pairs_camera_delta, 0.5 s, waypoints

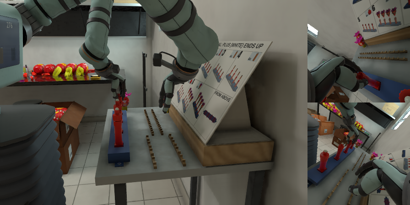R 29 11 596, -23 94 24, -11 -27 96, 30, tips 13 18 105, 18 60 105, 4 61 105. L -130 -14 793, 0 96 28, -42 25 -87, 17, tips 17 -25 104, 17 -55 105, 3 -54 105. Base. Camera 1107, 0 -96 -28

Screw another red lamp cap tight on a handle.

R: position x=+0 y=+0 z=+0 rotation rx=-0.1 ry=+0.0 rz=+0.0 grip=-1 thumb thumb_x=+0 thumb_y=-1 thumb_z=+0 index index_x=+0 index_y=-1 index_z=+0 middle middle_x=+0 middle_y=+0 middle_z=+0 | L: position x=-1 y=-1 z=-1 rotation rx=+0.1 ry=+15.7 rz=+4.6 grip=-16 thumb thumb_x=-5 thumb_y=-22 thumb_z=-9 index index_x=-1 index_y=+16 index_z=-6 middle middle_x=+0 middle_y=+7 middle_z=-3 | base forward=+0 left=+0 turn_left=+0.0
